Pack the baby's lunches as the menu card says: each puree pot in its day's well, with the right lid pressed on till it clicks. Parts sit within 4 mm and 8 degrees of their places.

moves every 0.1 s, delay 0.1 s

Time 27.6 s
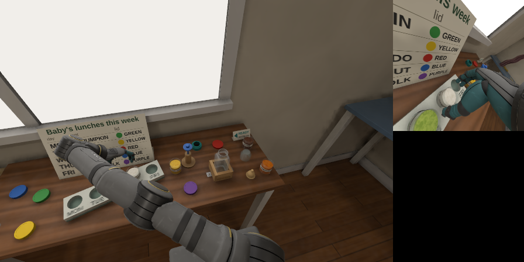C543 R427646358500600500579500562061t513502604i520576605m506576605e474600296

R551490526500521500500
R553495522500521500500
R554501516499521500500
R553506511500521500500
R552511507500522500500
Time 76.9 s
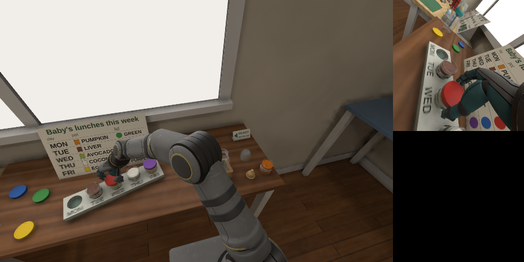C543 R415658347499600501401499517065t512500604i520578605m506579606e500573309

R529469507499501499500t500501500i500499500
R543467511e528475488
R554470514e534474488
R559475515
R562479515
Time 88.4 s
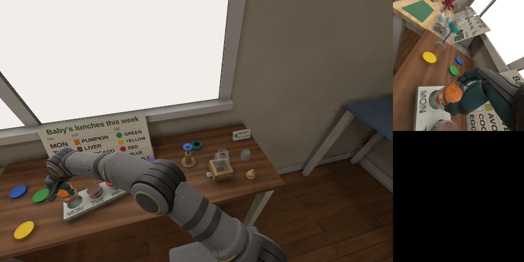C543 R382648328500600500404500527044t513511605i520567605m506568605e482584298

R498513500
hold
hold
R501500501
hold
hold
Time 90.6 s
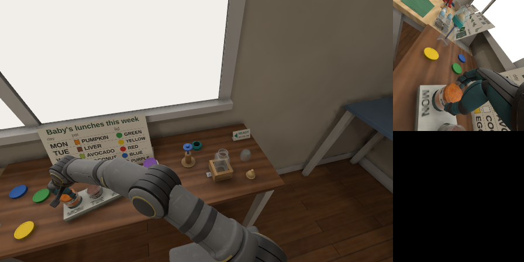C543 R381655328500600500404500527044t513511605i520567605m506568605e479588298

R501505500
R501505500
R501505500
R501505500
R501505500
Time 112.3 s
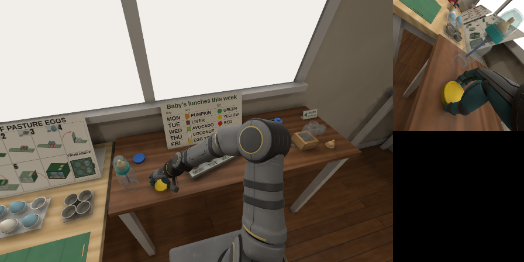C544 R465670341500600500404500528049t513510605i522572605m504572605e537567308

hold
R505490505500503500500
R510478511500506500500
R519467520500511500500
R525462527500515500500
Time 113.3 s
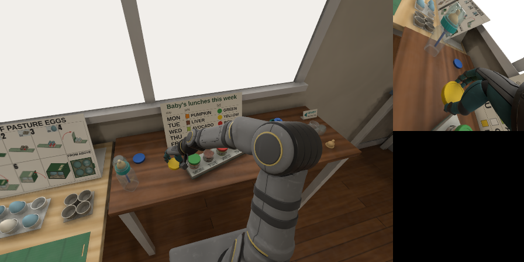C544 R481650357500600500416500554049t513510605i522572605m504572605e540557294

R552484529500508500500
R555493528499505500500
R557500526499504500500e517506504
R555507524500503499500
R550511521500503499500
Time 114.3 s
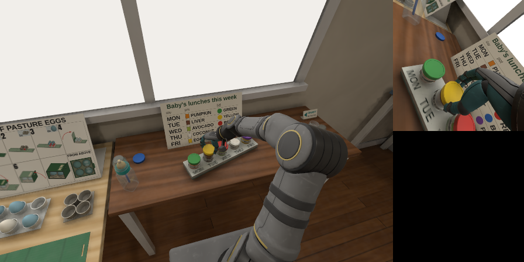C544 R517650374500600500423500564050t514509605i521572605m506572605e552560295

hold
Rm500478494
R500500501
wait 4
R498500501
R497501502
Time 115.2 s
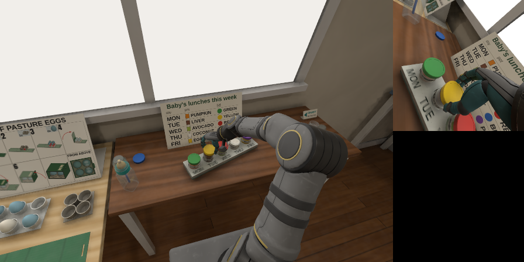C544 R517650374500600500423500564050t514509605i520572605m506572605e553561296

R498503502
R499505501
R500506500
R500506500
R500506500
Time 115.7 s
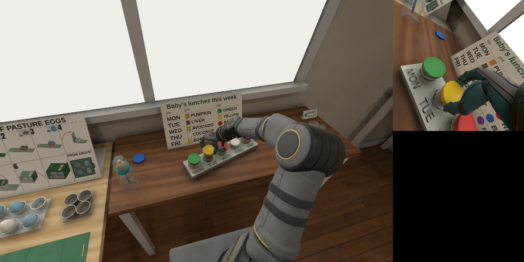C544 R517652375500600500423500564050t514509605i520572605m506572605e553561297

R500506500
R500506500
R500506500
hold
hold
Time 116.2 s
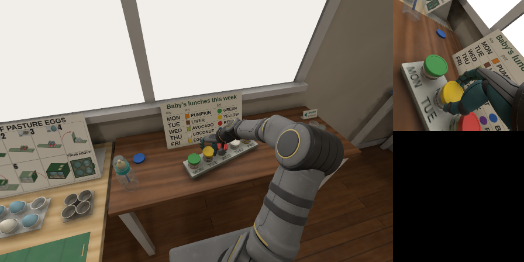C544 R517654375500600500423500564050t514509605i520572605m506572605e554563298

hold
R500502501
R500505501
R500507500
R500508500
R500510500
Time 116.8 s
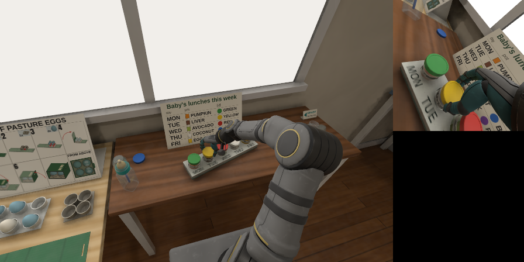C544 R517655375500600500423500564050t514509605i520571605m506572605e554563299

R500511500
R500511500t503545484i498476496m498478495
R500511500
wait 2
R500505501500500500500
R500500500t502535491i498482498m500484497
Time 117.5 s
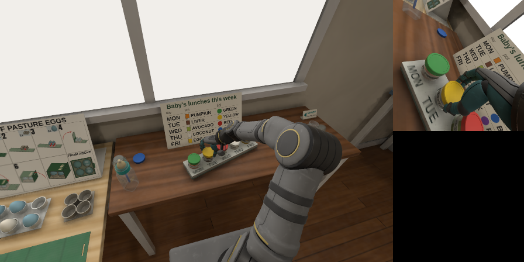C544 R512657378500600500423500564050t514509605i520571605m504571605e551565303

R500499500t500513499i499494500m500494499
Rt500499500i500501500m500501500
Rt500499500i500501500
Rt500499500i500502500m500501500
Rt500499500i500502500m500502500
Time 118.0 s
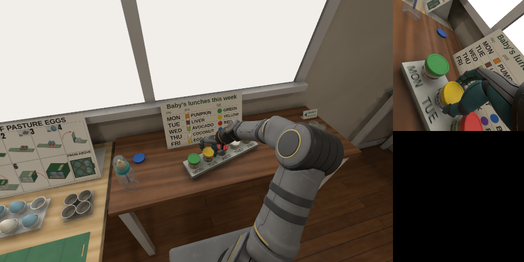C544 R516655375500600500423500564054t514506605i520573605m504573605e554563298

Rt500495499i500505500m500505500
Rt500492499i500507500m501509500
Rt499495500i500504500m501506500
Rt499499500i500499500m501501500
R499498501t499498500i500501500m500501500
R493489501500499500500t500499500i500501500m500500501
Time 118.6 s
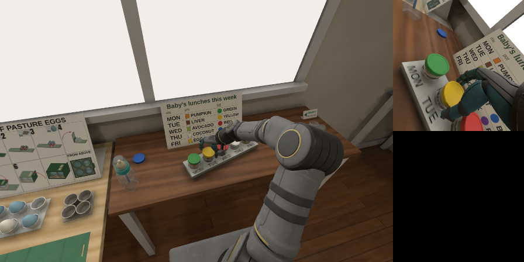C544 R516656375500600500423500564068t513499604i520579605m505581605e554563298

R483479502500496500500
R465475503500492500500m500499500
R450478504500489500500
R438486505500486500500
R434493506500486500500
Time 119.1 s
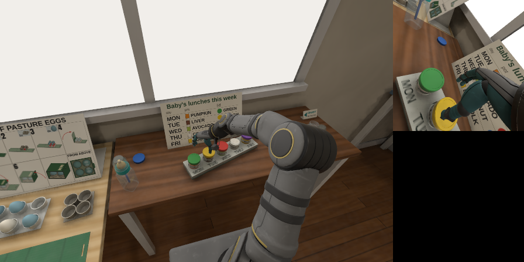C544 R506648376500600501419500558069t513498604i520580605m505580605e549561298

R433499507500486500500
R433503506500487500500
R433507505500488500500
R434511504500490501500
R434513503500492501500
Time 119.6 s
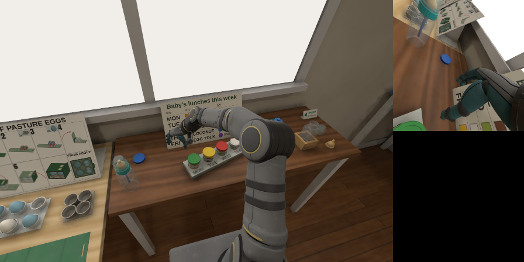C544 R477647378501600500409501540069t513498604i520580605m505580605e537568309

R435515502501494501500
R435517500501495500500
R436519499501496500500
R438521498501497500500
R443522498501497501500
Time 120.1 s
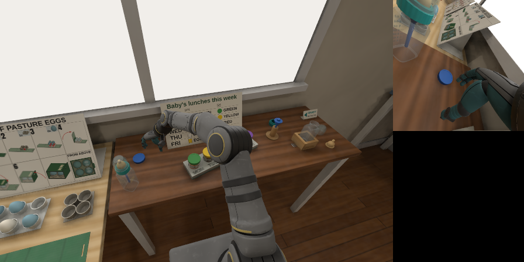C544 R449654379501600500405501531069t513498604i520580605m505580605e520580316

R457521499
R472518500
R486512500
hold
hold
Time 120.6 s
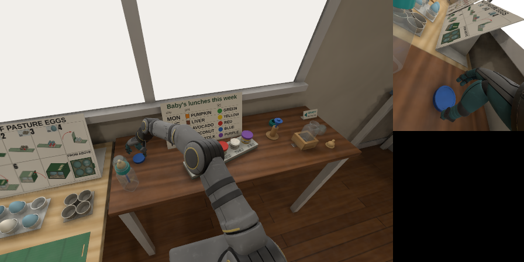C544 R431663378500600500404500528069t513498604i520580605m505580605e507593318

hold
hold
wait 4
R503507499499500500500
R506513498t500503500i500498500m500498500
R506518498t500507501i500497500
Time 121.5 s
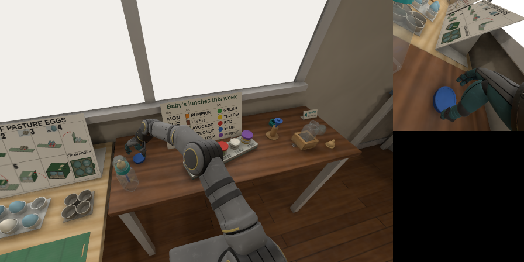C544 R431664379500600501404500528069t513498604i520580605m505580605e507593318

R504517499t500502500i500498500
R502512499
hold
Rt500499500
Rt500504500i500497500m500497500
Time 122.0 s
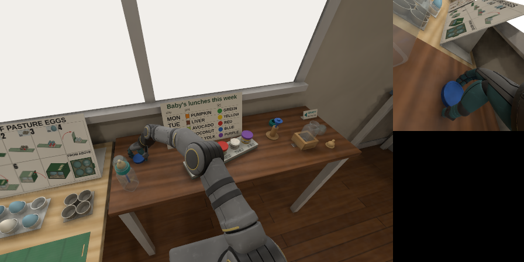C544 R432670378500600500404500528064t513501604i520578605m505578605e507595319

R500500500t500506500i500494500m500495500
Rt500506500m500495500
Rt500506500i500494500m500495500
Rt500501500i500499500m500495500
Rt500508500i500496500m500497500
Rt501526496i499488499m500489498
Rt503541489i498480497m500482495
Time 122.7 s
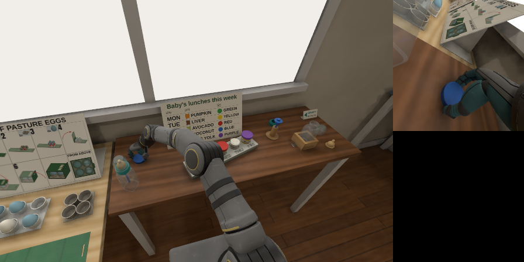C544 R432670378500600500404500528053t513506604i520572605m505572605e507596319

Rt504544485i498477496m500479494
Rt504545484i498475495m500476493
hold
hold
Rt505544484
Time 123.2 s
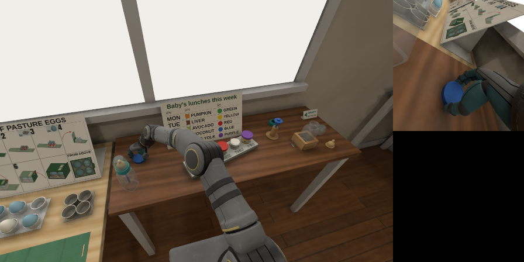C544 R432670378500600500404500528049t512509604i522571605m505572605e507596319

hold
R502498500
R510491502
R521483505
R536476509500501500500
R549473511500503500500
R557473512500505500500
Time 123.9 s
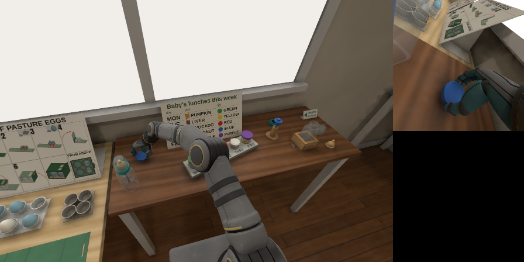C544 R438666379500600500404500529049t513509604i522571605m505572605e512591319

R560474512499506500500
R561475512499507500500
R561475511499509500500
R562476510500513500500
R563477508500516500500
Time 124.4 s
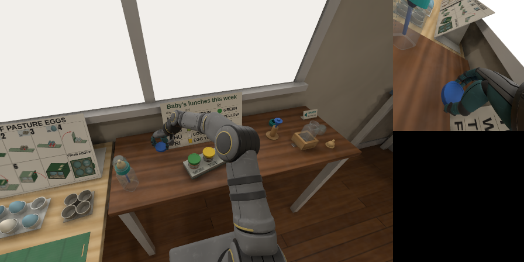C544 R463655384500600500407500538049t513509604i522571605m505572605e528578317

R563480507499519500500
R564483506499520500500
R565488506499520499500
R566491507500520499500t506544484i496475495
R566495507500520499500
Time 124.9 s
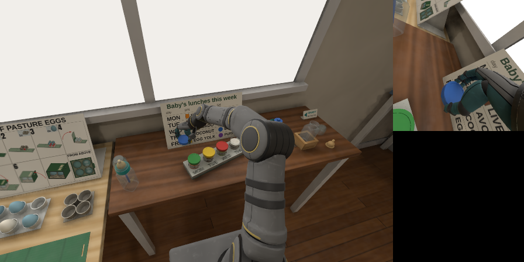C544 R491647387499600500421499561049t513509604i522571605m505572605e540567308

R566497507500519500500
R566499507500518500500
R567501507500518500500
R566503508499517499500
R565504508499517500500
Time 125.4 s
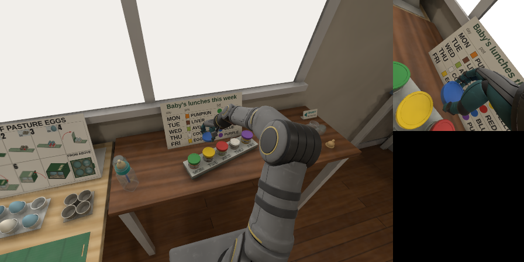C544 R520645390499600500442499581049t515509605i521571605m505571605e547563301

R563507508500516500500
R559508507500515500500
R547510505500511499500
R532510503500508499500t502545484
R517508502
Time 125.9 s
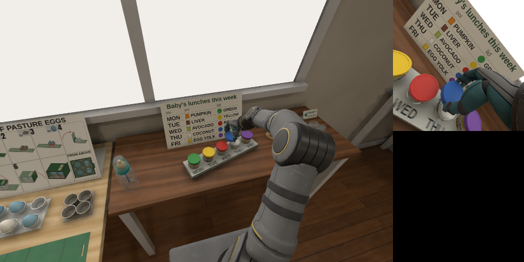C544 R546648393499600499462500593049t515509605i521571605m505571605e554565301

R508504501
hold
hold
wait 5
R500501501
R500502502t502545484m501477494
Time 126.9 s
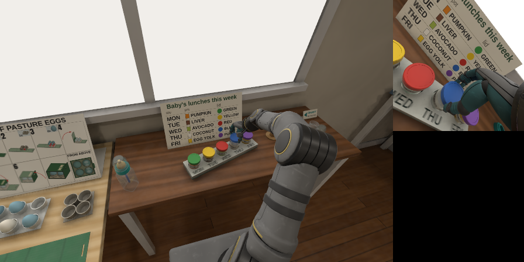C544 R550650393500600500465500594049t514509605i521571605m505571605e555566302

R500504502
R500505501
R500505500
R500505500
R500505500
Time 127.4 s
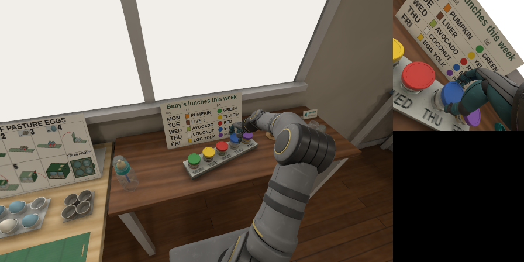C544 R550652394500600500465500594049t512509605i521571605m506572605e555567302

R500506500
R500506500
R500505500
R500504500
hold
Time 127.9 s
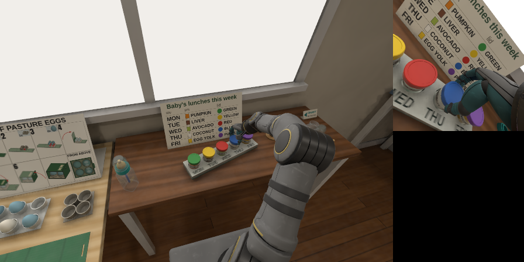C544 R550655394500600500465500594049t512509604i521571605m506572605e556568303

Rt506544483
hold
R500500501
hold
R500502500
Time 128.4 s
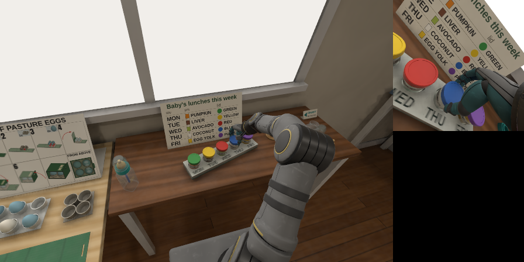C544 R550655394500600500465500594049t513509604i521571605m506572605e556568303

R500504500
R500507500
R500509500
R500511500
R500512500
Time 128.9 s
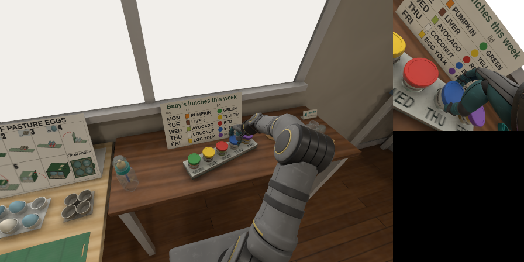C544 R550656394500600500465500594049t513509604i521571605m506572605e557569304

R500513500
R500514500
hold
hold
hold
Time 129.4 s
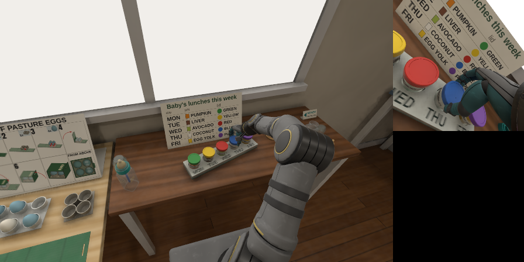C544 R546658398500600501465499594049t513508604i521570605m506571605e554571308

R500506500
R500500500500500500500t503536491i498482497m499483496
R500499501t501513499i499494500m500494499
Rt500499500i500501500m501500500
Rt500499500m501501500
Rt500499500i500502500m500502500
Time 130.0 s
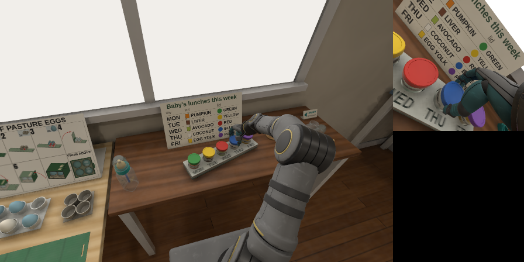C544 R550656394500600501465499594053t513506604i522571605m506572605e557569303

Rt500499500i500502500m500502500
Rt500496499i499506500m500506500
Rt500492499i499507500m500508500
R500500500t500496500i499504500m499505500
Rt500500501i499500500m499500500
R500498499t500499501i499502500m499501500
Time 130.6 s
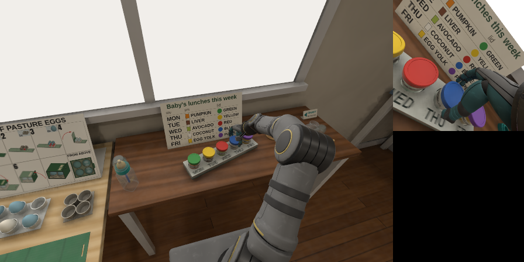C544 R550656394500600501466499594068t513499603i521578605m506580605e557569303

R501488497499500501500t500494500i500508500m500507500
R501477493t500493500i500508500
R503464486
R505456478m500502500
R507451473499499500500
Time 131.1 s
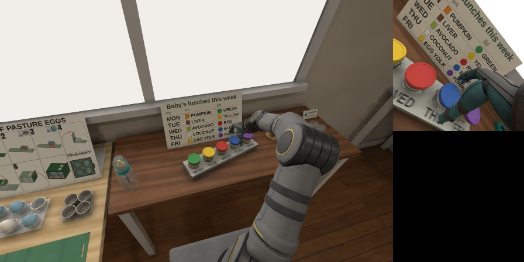C544 R551649392499600500466499594080t513492604i520586605m506586605e556565300

R509450471
R510451471
R511455472
R509464477
R507474483499501500500
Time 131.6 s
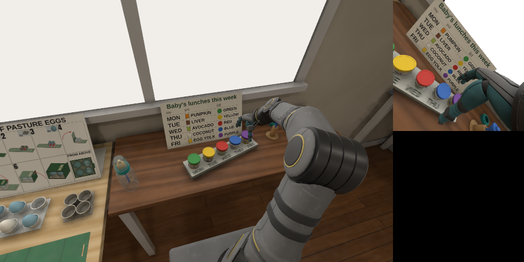C544 R554628380500600500465500594080t513492604i520586605m506587605e550554285

R504485490
hold
R501498499500500500500
hold
hold
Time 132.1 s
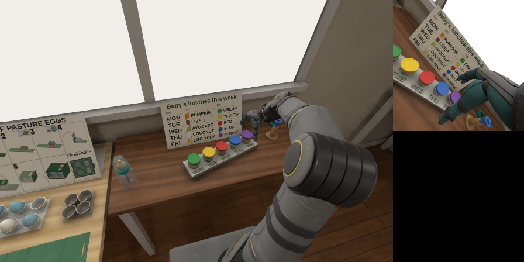C544 R556621375500600500466500594080t513492604i520586605m506587605e547552280

hold
hold
hold
hold
hold
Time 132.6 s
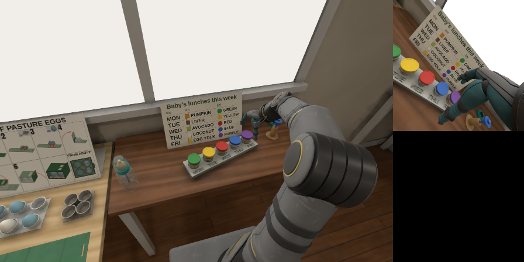C544 R556621375500600500466500594080t513492604i520586605m506587605e547552280

hold
hold
hold
hold
hold
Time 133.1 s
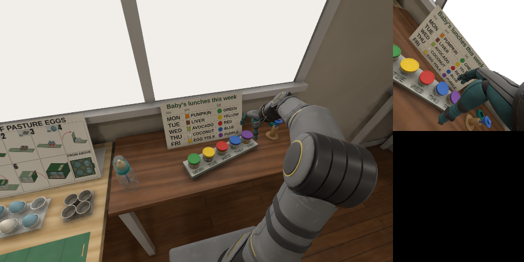C544 R556621375500600500466500594080t513492604i520586605m506587605e547552280

done
